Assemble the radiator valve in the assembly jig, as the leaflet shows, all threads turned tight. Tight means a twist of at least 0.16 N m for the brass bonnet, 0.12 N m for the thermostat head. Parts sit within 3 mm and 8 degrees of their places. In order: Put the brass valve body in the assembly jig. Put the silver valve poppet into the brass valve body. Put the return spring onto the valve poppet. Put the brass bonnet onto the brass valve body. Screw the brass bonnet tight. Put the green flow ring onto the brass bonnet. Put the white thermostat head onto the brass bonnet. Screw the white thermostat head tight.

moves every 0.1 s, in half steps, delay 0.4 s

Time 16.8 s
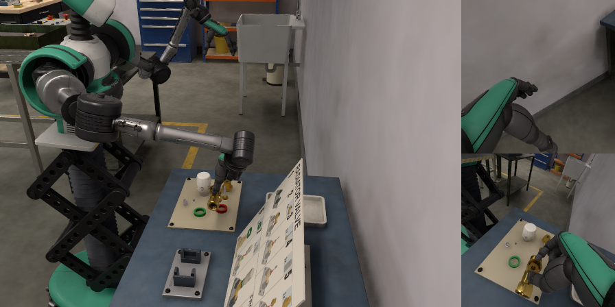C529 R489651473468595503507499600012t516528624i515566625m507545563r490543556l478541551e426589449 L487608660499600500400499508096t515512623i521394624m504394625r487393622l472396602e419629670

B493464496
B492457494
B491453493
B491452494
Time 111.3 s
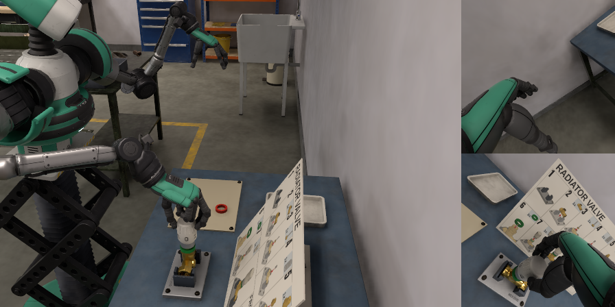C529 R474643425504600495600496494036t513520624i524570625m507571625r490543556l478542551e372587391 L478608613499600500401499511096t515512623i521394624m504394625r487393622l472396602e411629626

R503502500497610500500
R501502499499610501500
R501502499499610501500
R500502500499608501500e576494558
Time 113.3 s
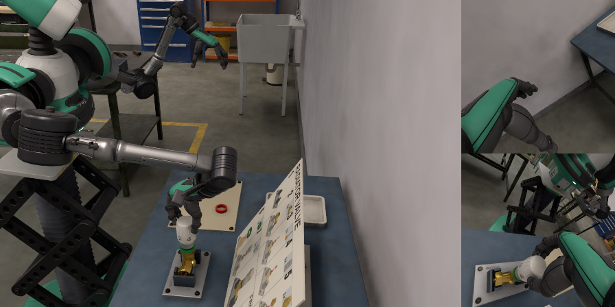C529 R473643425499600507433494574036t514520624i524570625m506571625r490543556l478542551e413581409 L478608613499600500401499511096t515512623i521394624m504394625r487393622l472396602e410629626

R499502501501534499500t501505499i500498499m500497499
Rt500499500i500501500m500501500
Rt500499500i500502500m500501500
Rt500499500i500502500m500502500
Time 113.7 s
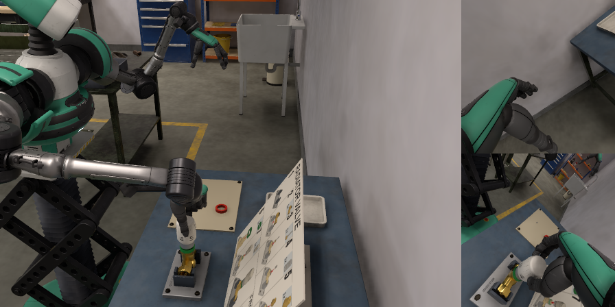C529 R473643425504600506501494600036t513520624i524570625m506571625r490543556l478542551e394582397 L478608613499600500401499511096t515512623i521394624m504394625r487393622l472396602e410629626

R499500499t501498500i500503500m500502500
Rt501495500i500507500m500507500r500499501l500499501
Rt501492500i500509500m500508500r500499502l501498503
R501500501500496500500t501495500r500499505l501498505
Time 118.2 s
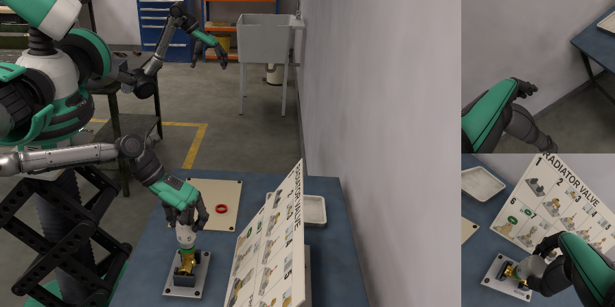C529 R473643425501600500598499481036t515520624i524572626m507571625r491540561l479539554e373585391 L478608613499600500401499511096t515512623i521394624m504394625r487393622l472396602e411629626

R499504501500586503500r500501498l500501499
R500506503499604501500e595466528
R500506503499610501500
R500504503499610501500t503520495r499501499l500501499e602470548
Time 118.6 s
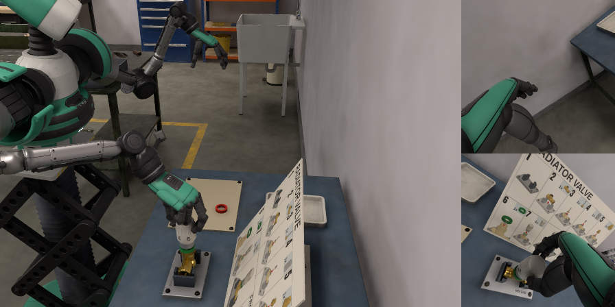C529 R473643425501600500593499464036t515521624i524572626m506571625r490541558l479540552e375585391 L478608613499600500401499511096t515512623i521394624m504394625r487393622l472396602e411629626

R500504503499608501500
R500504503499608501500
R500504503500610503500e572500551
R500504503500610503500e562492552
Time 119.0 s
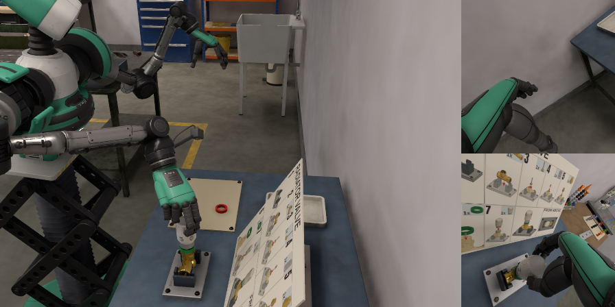C529 R473644425501600500543500410036t514521624i524572626m506571625r490542556l478541551e392579396 L478608613499600500401499511096t515512623i521394624m504394625r487393622l472396602e411629626

R500504503499608501500e554486551
R501504501500608500500
R501504501500610500500e531516529
R501504501500610500500
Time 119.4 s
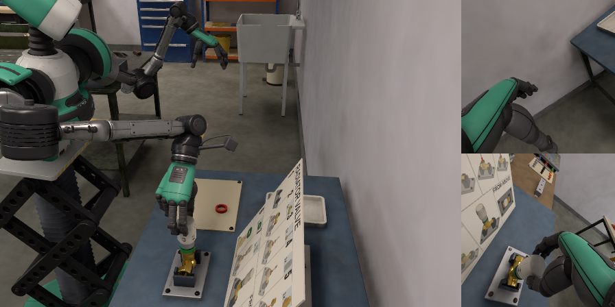C529 R473644426501600500464500407036t515521624i524572626m506571625r490542556l478542551e410576407 L478608613499600500401499511096t515512623i521394624m504394625r487393622l472396602e411629626

R503504500500608500500
R500504500503608500500
R500504500501608499500
R499504499500608500500
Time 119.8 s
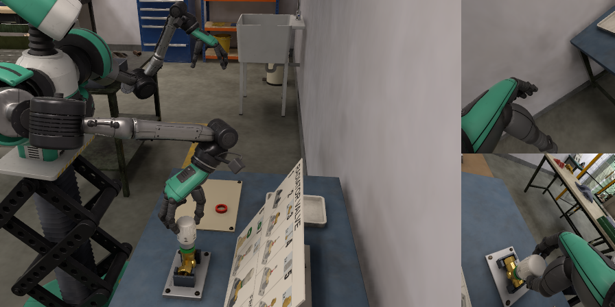C529 R473644426500600499408500462036t516521624i524572626m506571625r490542556l478542551e419576415 L478608613499600500401499511096t515512623i521394624m504394625r487393622l472396602e411629626

R500504497500610500500e458504459
R500504497501610499500
R500504497501610499500
R497504497501610499500
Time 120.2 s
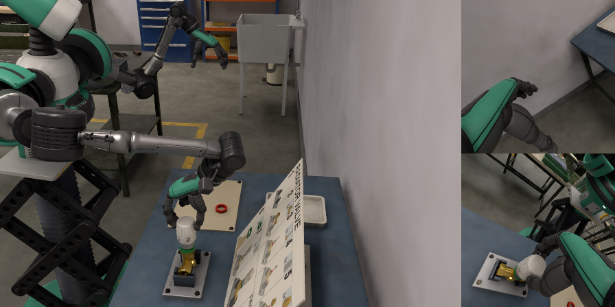C529 R473644426500600499408500540036t516521624i524572626m506571625r490542556l478542551e419581414 L478608613499600500401499511096t515512623i521394624m504394625r487393622l472396602e411629626

R497506497501610499500
R500506497501598499500
R500504497501574499500
R499504499501548499500t501510498i499495499m500495499
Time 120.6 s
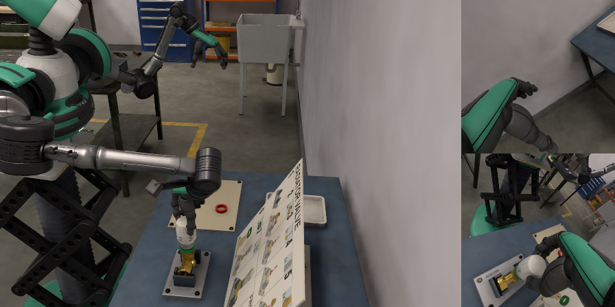C529 R473644426499600499466500594036t516520624i524572626m506571625r490542556l478542551e407582404 L478608613499600500401499511096t515512623i521394624m504394625r487393622l472396602e411629626

R499504499t500499500i500499500m500499500
R499504499500506500500i500501500m500501500
Rt500499500i500502500m500502500
Rt500499500i500503500m500502500
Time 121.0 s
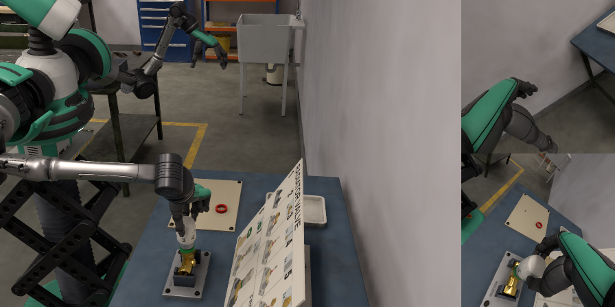C529 R473644425500600500529500596036t515520624i524572626m506571625r490542556l478542551e390583395 L478608613499600500401499511096t515512623i521394624m504394625r487393622l472396602e411629626

Rt500498500i500503500m500503500
Rt500492500i500509500m500509500r500500503l500498503
Rt500494500i500507500m500510500r500499503l500499503
R500498500500488500500m500506500r500498507l501498506
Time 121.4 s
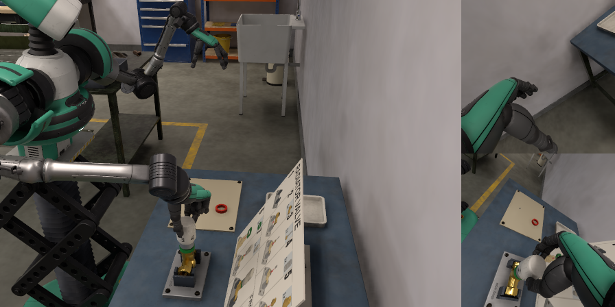C529 R473644425500600500534500594040t515518624i524574626m506573625r490542556l478542551e387584394 L478608613499600500401499511096t515512623i521394624m504394625r487393622l472396602e411629626

R500498500500466500500m500501500r500500504l501499503
R501498501500440500500r500500504
R501498501500414500500r500500502l500500502
R503498503499398501500r500500502
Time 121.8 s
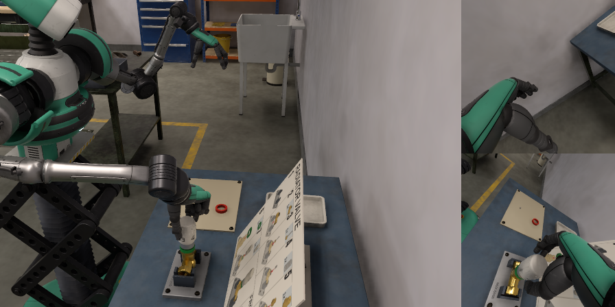C529 R473644425500600500533500594055t515512624i524582626m506582625r490542559l478541553e387584394 L478608613499600500401499511096t515512623i521394624m504394625r487393622l472396602e411629626

R503498503499392501500r500500502
R500498503500392503500l500500502e582492561
R500498503500392503500
R500498503499390501500r500499501l501500501
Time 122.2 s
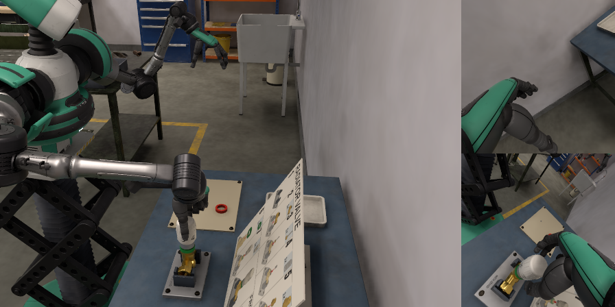C529 R473644425500600500482500598056t515511624i524582626m506582625r490541564l478539557e398583398 L478608613499600500401499511096t515512623i521394624m504394625r487393622l472396602e411629626

R499500501497390500500
R500498500497392500500e523474528
R499498499499392501500e512466519
R497498500499392501500
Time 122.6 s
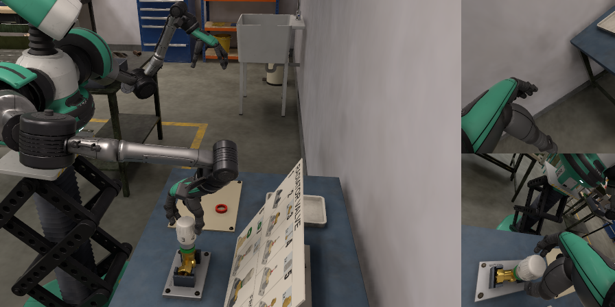C529 R473644426500600501416500555056t515511624i524582626m506582625r490541565l478539559e415582410 L478608613499600500401499511096t515512623i521394624m504394625r487393622l472396602e411629626

R497500500499392501500e490470495
R499500499497392500500
R499498499500392500500
R499498499500392500500
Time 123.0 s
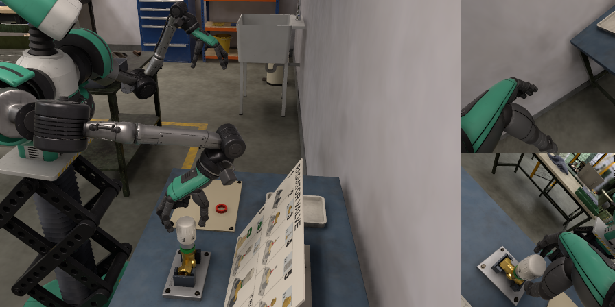C529 R473644426500600500403500477056t515511624i524582626m506582625r490540566l479540559e420578416 L478608613499600500401499511096t515512623i521394624m504394625r487393622l472396602e411629626

R499500499500392500500
R500500500500394500500
R500500500500394500500
R499500501500392500500e411534440
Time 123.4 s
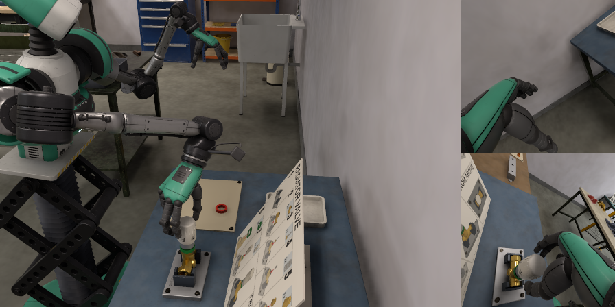C529 R473644426500600500451500413056t515511624i524582626m506582625r490540566l479540559e415572413 L478608613499600500401499511096t515512623i521394624m504394625r487393622l472396602e411629626

R499500499500392500500
R499502496501394499500
R499500499503394500500
R499500499501406499500t500505500i500495500m500495500
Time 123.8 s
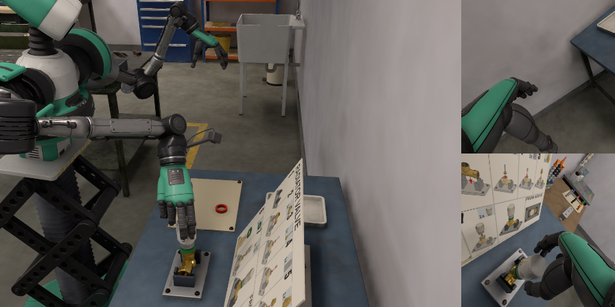C529 R473644426500600500530500404056t515511624i524582626m506582625r490540566l479540559e402571403 L478608613499600500401499511096t515512623i521394624m504394625r487393622l472396602e411629626

R500498497501426499500
R502498496501454499500t500505500i500495500m500495500
R502500496501482499500t500504500i500494500m500495500
Rt500504500i500494500m500495500
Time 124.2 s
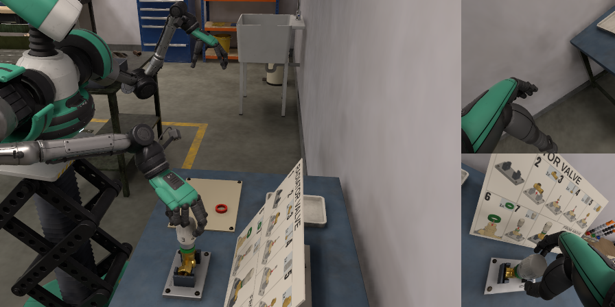C529 R473644426499600500589500455055t515511624i524582626m506582625r490540566l479540559e381581393 L478608613499600500401499511096t515512623i521394624m504394625r487393622l472396602e411629626

Ri500493500m500495500
R500500500501500499500t500499500i500498499m500495500
Rm500495500
Rt500504499i499496499m500499499
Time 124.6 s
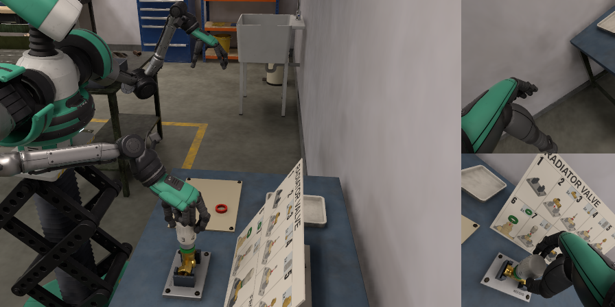C529 R473644425500600499598499482042t515517624i524574626m506575625r490540566l479540559e373585391 L478608613499600500401499511096t515512623i521394624m504394625r487393622l472396602e411629626

R499500501501512501500t501513498i499493499m500497498r500500498l500500498
R499502501501534501500t501514498i499493499r500500497
R499502501499560501500t502514498i499492499m500495499r500500497l501500497
R499502501499586501500t502515498i499491499m500494499r500500497
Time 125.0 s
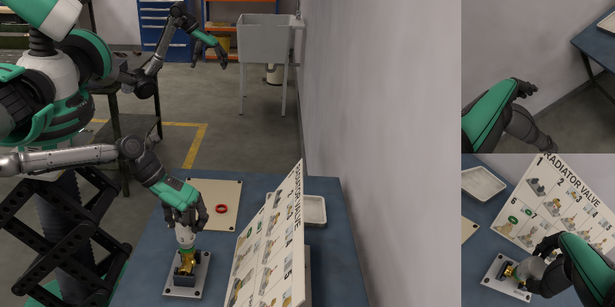C529 R473644425501600500598499482040t515516624i524572625m506570626r490540566l479540559e373586391 L478608613499600500401499511096t515512623i521394624m504394625r487393622l472396602e411629626

R501502501500604500500t503517497i499490498m500493498r500500497l501501498
R501504501499608501500t503519496i499489497m500492497r500500497l500500498
R500504503499608501500t503520496i498488497m500491497r500500497l500500498
R501502504499610501500t504520496l500500498
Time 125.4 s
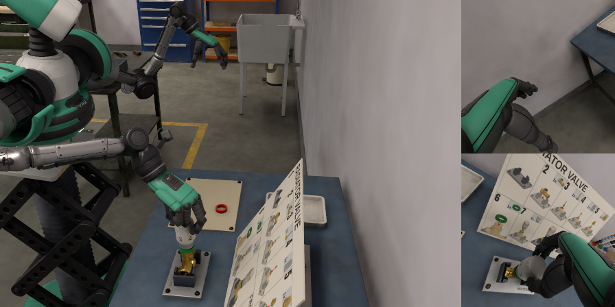C529 R473644425500600500587500451037t514519624i524571625m506571625r490540563l479540557e377584392 L478608613499600500401499511096t515512623i521394624m504394625r487393622l472396602e411629626

R501502504499610501500r500501497l500501498
R500502503500608503500e575492554
R500504503500608503500e565484555
R500502503499608501500r500501499l500501499e554486551
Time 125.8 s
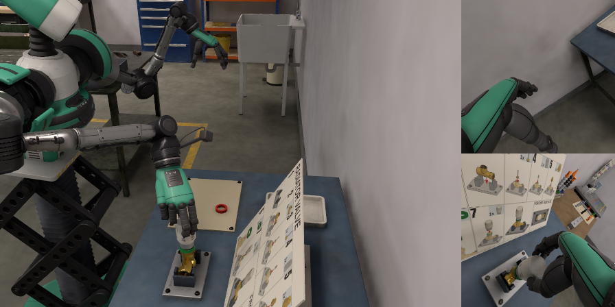C529 R473644425501600500525500403036t514519624i524570625m506571625r490540559l479540554e397578398 L478608613499600500401499511096t515512623i521394624m504394625r487393622l472396602e411629626

R500502503500608500500
R501502501501608501500e534502534
R501502501501608501500r499501499l500500499
R501502501500608500500
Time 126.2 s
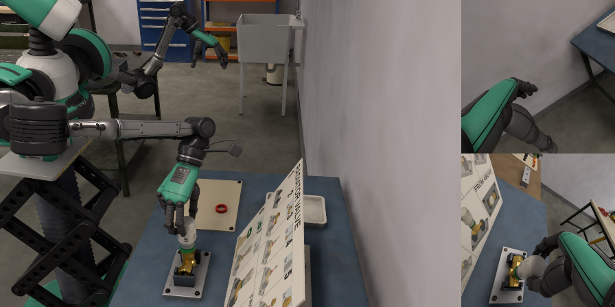C529 R473644426501600499447500415036t515519624i524571625m506571625r490541557l478541552e413576409 L478608613499600500401499511096t515512623i521394624m504394625r487393622l472396602e411629626

R500502500500608500500
R501502499501608499500
R501502499501608499500e473510470
R499502499501608499500
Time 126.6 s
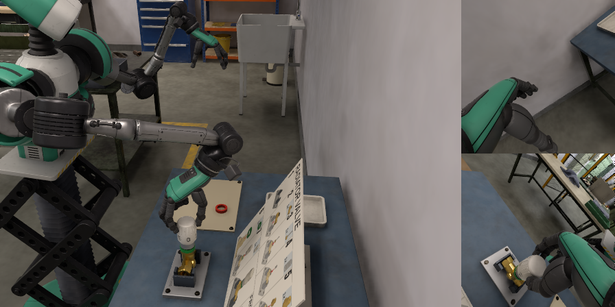C529 R473644426500600499402500481036t516519624i524571625m506570625r490542556l478542551e420577416 L478608613499600500401499511096t515512623i521394624m504394625r487393622l472396602e411629626

R499502499501608499500
R500502497501608499500
R500504497501608499500
R499504496501608499500
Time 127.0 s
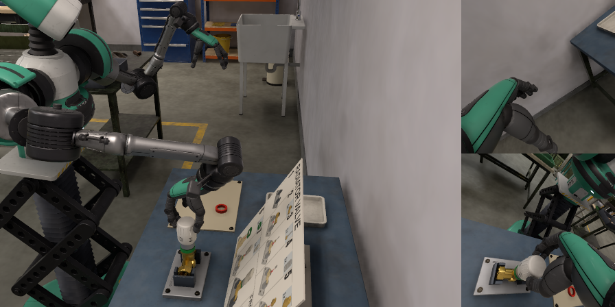C529 R473644426499600499419500558036t515519624i524571625m506570625r489542556l478542551e417581413 L478608613499600500401499511096t515512623i521394624m504394625r487393622l472396602e411629626

R499504496501596499500
R499504496501574499500
R500502497500546497500t501510499i499494499m500496499
R500502497500520497500t499500500i500500501m500499500
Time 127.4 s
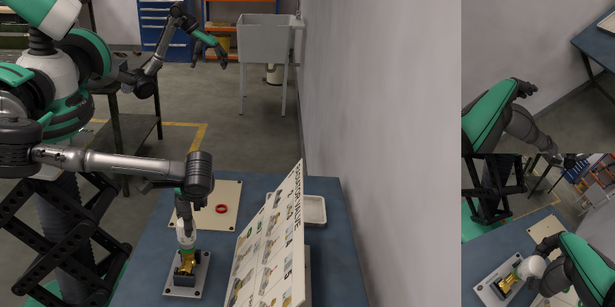C529 R473644426499600499486500599036t515519624i524571625m506570625r489542556l478542551e403582401 L478608613499600500401499511096t515512623i521394624m504394625r487393622l472396602e411629626

Rt500499500i500501500m500501500
Rt500499500i500501500m500501500
Rt501498500i500502500m500502500
Rt500497500i500503500m500503500
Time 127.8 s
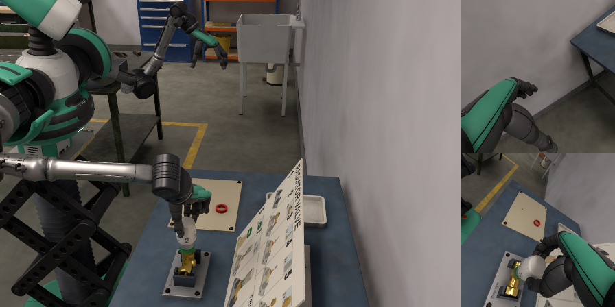C529 R473644425499600500532500595037t515519624i524571626m506571625r489542556l478542551e389583395 L478608613499600500401499511096t515512623i521394624m504394625r487393622l472396602e411629626

R499500499t500492500i500510499m500510500r500500503l500499503
Rt500495500r500499504
R500498500500488500500i500505500m500506500r500498507l501498506
R501498501500468500500m500501500
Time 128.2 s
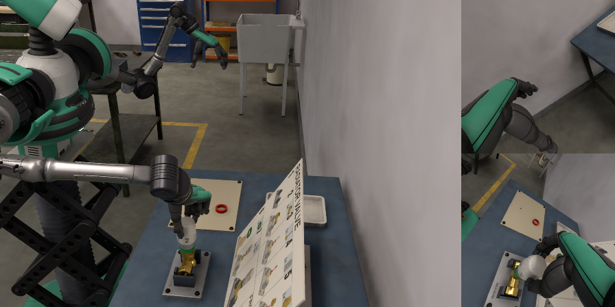C529 R473645425499600500533500594042t515517624i524574626m506573625r489542556l478542551e388583394 L478608613499600500401499511096t515512623i521394624m504394625r487393622l472396602e411629626

R501498501500440500500r500500504l500500503
R501498501500414500500r500500502l500500502e579492537
R500498503500398500500r500500502
R500498503500392500500t500501500
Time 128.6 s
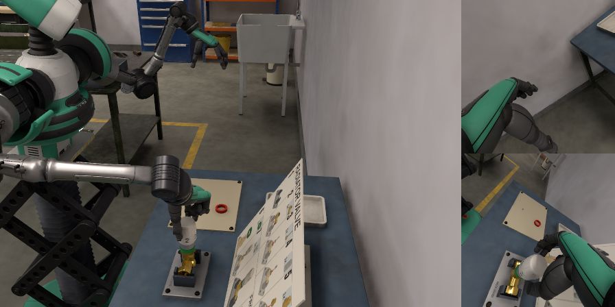C529 R473644425500600500527500596056t515511624i524583625m506582625r490540562l478540556e388583394 L478608613499600500401499511096t515512623i521394624m504394625r487393622l472396602e411629626

R500498503499390501500r500500501l501500501
R500498503499390501500
R500498503499390501500e555488553
R501498501499392501500
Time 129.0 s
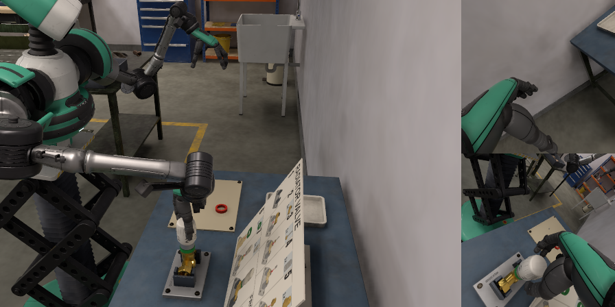C529 R473644425500600500462500593056t515511624i524582626m506582625r490540565l478539558e403582401 L478608613499600500401499511096t515512623i521394624m504394625r487393622l472396602e411629626

R500498500499392501500
R497500500499390501500
R499500499497390500500
R500498500499392499500e488470492
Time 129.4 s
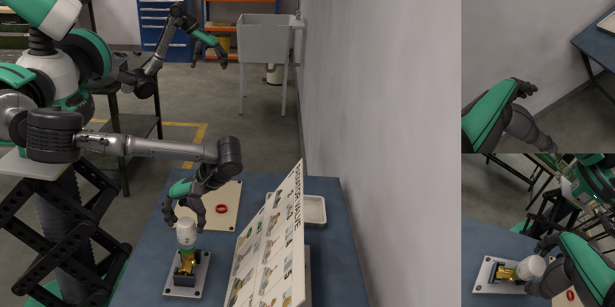C529 R473644426500600501406500535055t515512624i524582626m506582625r490540566l479539559e417581413 L478608613499600500401499511096t515512623i521394624m504394625r487393622l472396602e411629626

R500498500500392500500
R499498499499392501500
R499500499497392500500
R499500499500392500500
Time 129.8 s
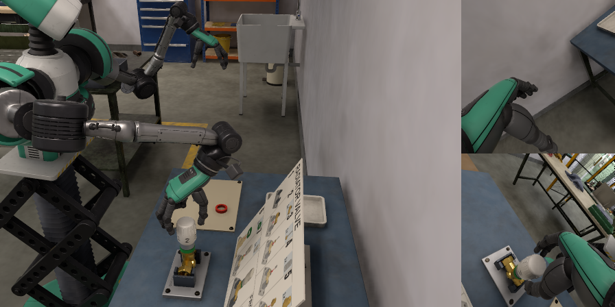C529 R473644426500600500410500456055t515512624i524582626m506582625r490540566l479539559e419578416 L478608613499600500401499511096t515512623i521394624m504394625r487393622l472396602e411629626

R499500499500392500500e439490456
R497500500500392500500
R499500501503392500500e410528441
R499502501503394500500e401556441
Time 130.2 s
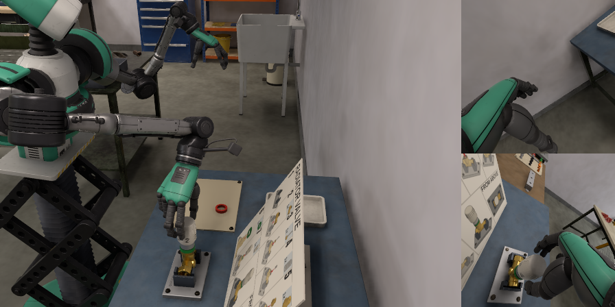C529 R473644426500600499471500404055t515512624i524582626m506582625r490540566l479539559e413572410 L478608613499600500401499511096t515512623i521394624m504394625r487393622l472396602e411629626

R499502496501394499500
R500500494501392499500
R500498497500404497500t500505500i500495500m500495500
R500498497500428497500
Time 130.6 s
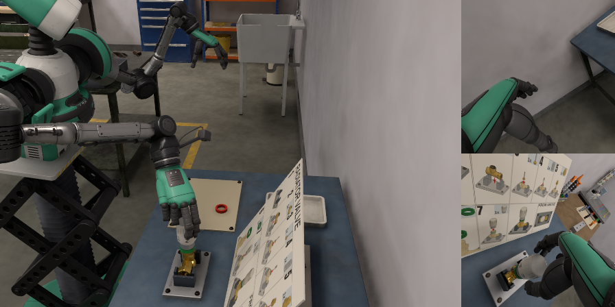C529 R473644426500600500550501413055t515512624i524582626m506582625r490540566l479539559e397574399 L478608613499600500401499511096t515512623i521394624m504394625r487393622l472396602e411629626

R500500497501454499500t500505500i500495500m500495500
Rt500504500i500494500m500495500
Rt500504500i500494500m500495500
Rt500504500i500493500m500495500
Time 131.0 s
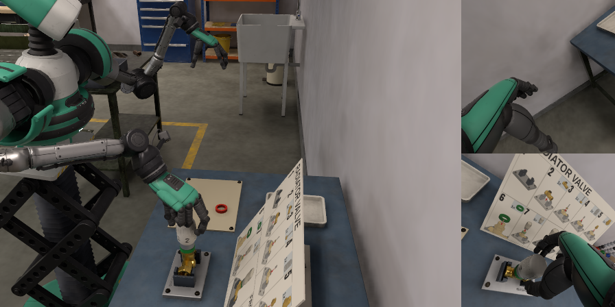C529 R473644425500600499595500470050t515514624i524579626m506579625r490540566l479539559e377584392 L478608613499600500401499511096t515512623i521394624m504394625r487393622l472396602e411629626

Rt500499500i500498499m500495500
Rt500501500i499497499m500499500
Rt501509499i499495499m500497499r500500499
Rt502518497i499492499m500495498r500500497l500500497
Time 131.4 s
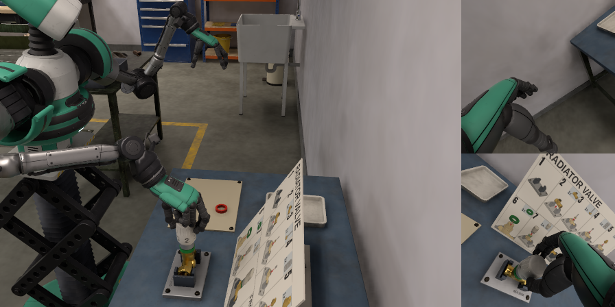C529 R473644425501600500599499484040t515518624i524573626m506573625r490540566l479539559e373586391 L478608613499600500401499511096t515512623i521394624m504394625r487393622l472396602e411629626

R500500500500510500500t502523495i499489498m500492497
R499500501500532500500t502521495r500500497l501500497
R499502501501562501500t502521495i498487497m500490497r500500497l501501498
R499504501501592501500l501501498e571468519
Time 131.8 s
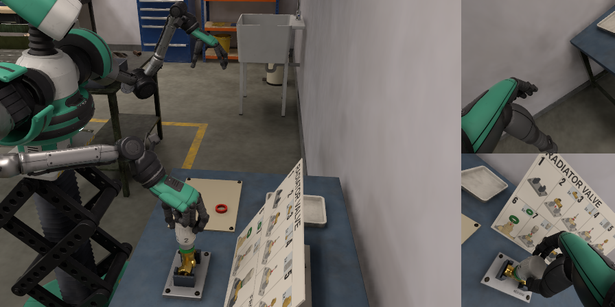C529 R473644425501600500599499483038t515518624i524571625m506571625r490540565l479539559e373586391 L478608613499600500401499511096t515512623i521394624m504394625r487393622l472396602e411629626

R500504503499610501500r500501497l500500498
R501504501499614501500l500500498e612462544
R500504503499614501500
R500504503499616501500r500501497l500501498
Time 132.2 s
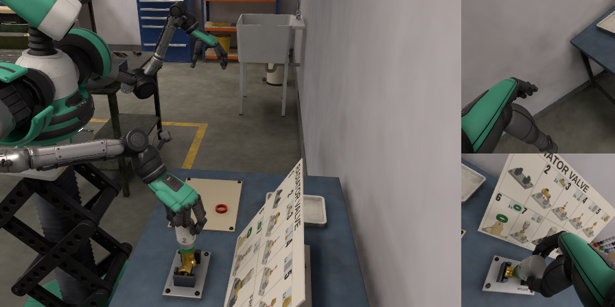C529 R473644425500600501588500452036t514520624i524571626m506571625r490540561l479540555e377584392 L478608613499600500401499511096t515512623i521394624m504394625r487393622l472396602e411629626

R500504503499616501500e588494556
R500502503500616503500
R500502503500616503500e562500552
R500504503500614503500t503520495r500501499l500501499e554492551
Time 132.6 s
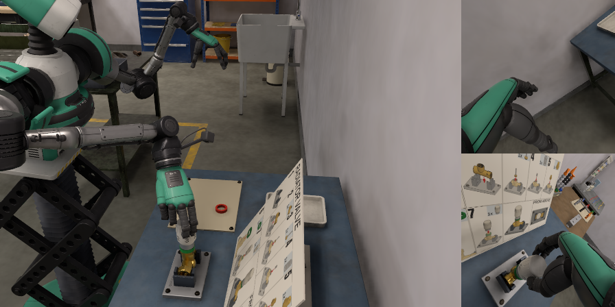C529 R473644425501600500522500402036t514520624i524571626m506571625r490541559l478540553e398577399 L478608613499600500401499511096t515512623i521394624m504394625r487393622l472396602e410629625

R501502501499614501500e540498542
R501502501500616500500
R501502501500616500500
R500502500501614499500
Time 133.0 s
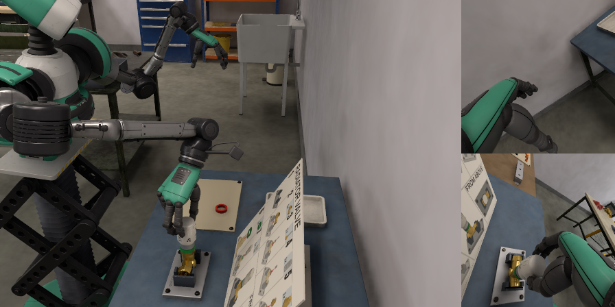C529 R473645426501600500440500420036t514520624i524572626m506571625r490542557l478541552e414576410 L478608613499600500401499511096t515512623i521394624m504394625r487393622l472396602e410629626

R500502500501614499500e489514485
R500502500503616500500
R501502499503604500500
R500502497501580499500
